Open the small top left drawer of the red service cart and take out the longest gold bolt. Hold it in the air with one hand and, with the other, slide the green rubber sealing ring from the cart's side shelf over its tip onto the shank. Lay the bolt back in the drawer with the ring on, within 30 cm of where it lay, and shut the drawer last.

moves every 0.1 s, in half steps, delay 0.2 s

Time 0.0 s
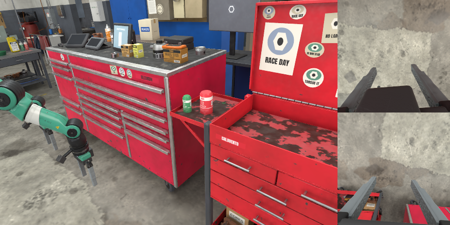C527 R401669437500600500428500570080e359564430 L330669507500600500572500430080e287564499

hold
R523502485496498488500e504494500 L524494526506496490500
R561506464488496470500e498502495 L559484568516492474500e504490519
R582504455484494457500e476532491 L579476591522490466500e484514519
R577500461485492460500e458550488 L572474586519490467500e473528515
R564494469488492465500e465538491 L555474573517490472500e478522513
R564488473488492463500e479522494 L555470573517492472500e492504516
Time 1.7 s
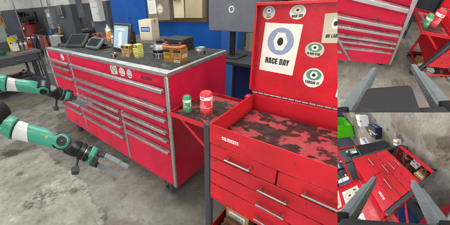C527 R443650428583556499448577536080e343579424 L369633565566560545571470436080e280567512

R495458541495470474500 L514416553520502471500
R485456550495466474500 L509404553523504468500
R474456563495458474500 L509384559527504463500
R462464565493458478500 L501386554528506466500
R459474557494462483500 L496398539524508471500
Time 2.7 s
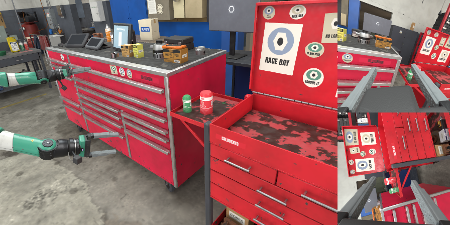C527 R433633452585525545469595505080e328587420 L373587588587501549547467418080e273569521

R402512559486452497500 L442360484549534472500
R397522550487454501500 L427378461555542480500
R396528541485456505500 L413406443557548490500
R395532532484458509500 L401450429555552506500
R403532523486462509500 L401486429550550520500
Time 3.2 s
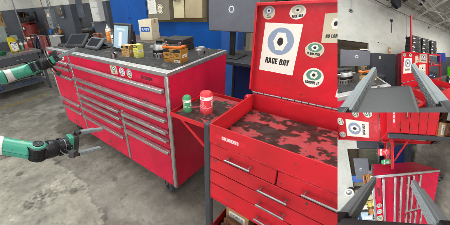C527 R411636466564529571474595484080e318590419 L360556585593469518517495402080e264571527

R435522513491476507500 L433504452532532517500
R474510505497488503500 L470504478514516508500
R497500501 L496500494
hold
hold
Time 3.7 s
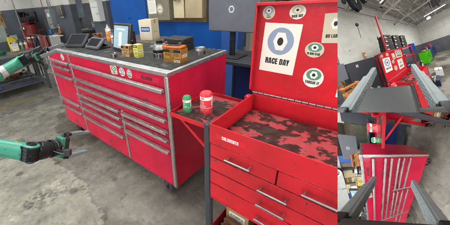C527 R395641470546539580474592470080e312592419 L345553574596477484490522403080e254573532

B501500499
B505499498
B511499495
B517498493
B522497490
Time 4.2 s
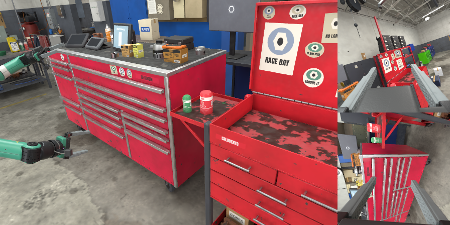C527 R396641470546539580474592470080e313592419 L346553574596477484489522403080e255572533

B526496488
B531495486
B536495484
B541494481
B545494479
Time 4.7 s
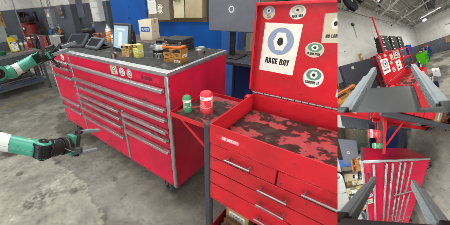C527 R408641473549538578473592472080e321592425 L363552579595477479485522404080e268572541

B550493478
B554492476
B557491474
B560491472
B563490471
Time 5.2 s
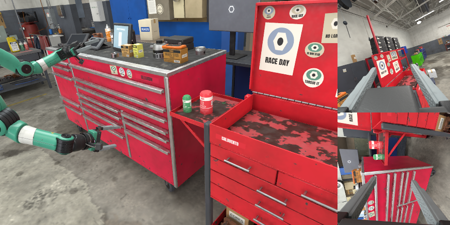C527 R431641477556538574471592474080e339592436 L394552586593477472477522405080e296572556

B566490470
B568489469
B570489469
B571489468
B572488467
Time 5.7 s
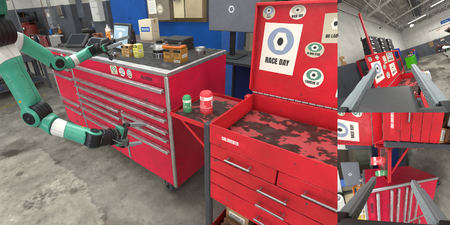C527 R461641479563538567468592478080e365592448 L437552592589477461466522409080e335572572

B574488466
B574488466
B574488466
B574488466
B573489467
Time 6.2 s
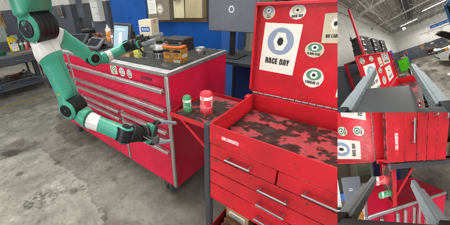C527 R496641477571538559466592482080e397592458 L486552592584477450455522414080e382572585

B572489468
B570489468
B569489469
B566490470
B564490471
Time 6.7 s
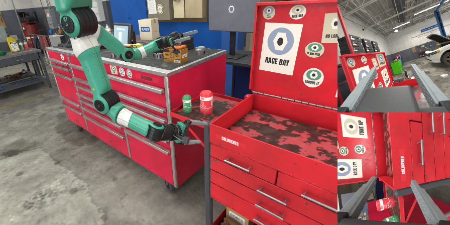C527 R529641471578538549464592486080e429592464 L534552586577477441445522420080e430572592

B561490472
B558491474
B554492475
B550493477
B546493479
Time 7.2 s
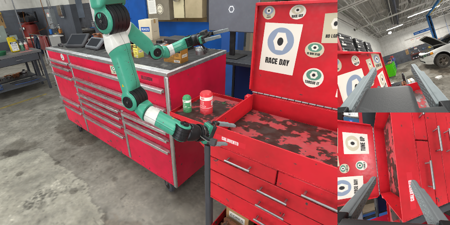C527 R557641463583538541462592490080e457592467 L574552577570477433437522426080e472572594

B541494481
B537495483
B532495485
B528496488
B523497490
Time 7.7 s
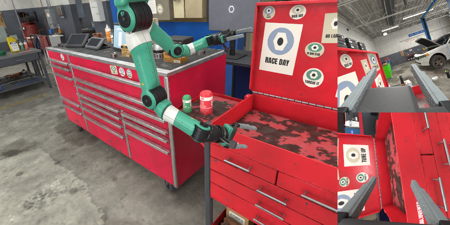C527 R575641455586538535462592493080e477592467 L600552568565477428431522431080e502572592

B517498492
B512498494
B506499497
hold
hold
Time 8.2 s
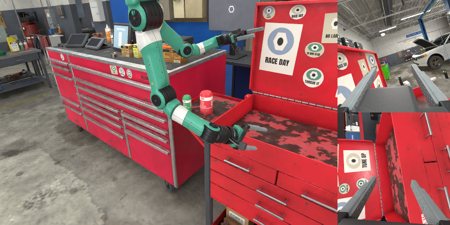C527 R583641451587538532461592494080e486592466 L612552563563477426429522433080e516572590

hold
hold
R500502500 L500502500
R500512500e500512500 L500512500e500512500
R500524500e500526500 L500524500e500526500
R500540500e500540500 L500540500e500540500
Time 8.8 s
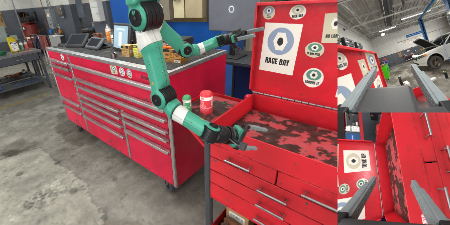C527 R583641452587538532461592494080e486592466 L612553563563477426429522433080e516572590

R500550500e502546499 L500550500e500546500
R500560500e505548496 L500560500e500548500
R500556500e503548497 L500556500e500548500
R500552500e502546499 L500552500e500548500
R500546500e498546501 L500546500e500546500
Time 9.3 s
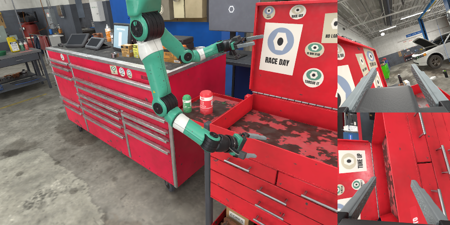C527 R583652452587538532461592494080e487600465 L612564563563477426429522433080e516581590

R500546500e500546500 L500546500e500546500
R500546500e500546500 L500544500e500546500
R500546500e500546500 L500544500e500546500
R500546500e500546500 L500546500e500546500
R500544500e498546501 L500544500e500546500
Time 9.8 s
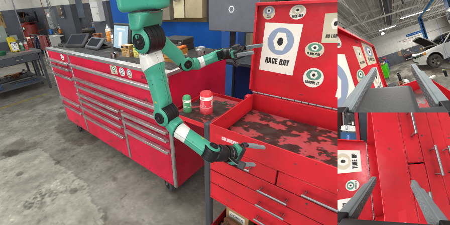C527 R583664452587538532461592494080e487611465 L612575563563477426429522433080e516592590

R500544500e498546501 L500546500e500546500
R500546500e498546501 L500546500e500546500
R500542500e498548501 L500542500e500546500
R500532500e495546504 L500532500e500544500
R500518500e495530504 Le500528500
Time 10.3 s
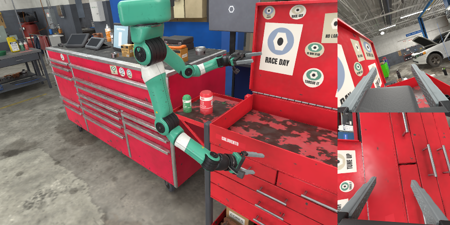C527 R583675451587538532461592494080e487622465 L612586563563477426429522433080e516603590

R500506500
hold
L500502500
hold
hold
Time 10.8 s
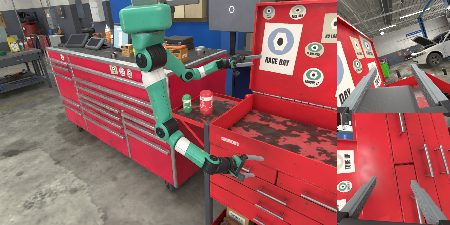C527 R583678452587539532461592494080e487628466 L612589563563477426429522433080e516609590

E501506
E506526
E512556
E518580
E519586
E515568
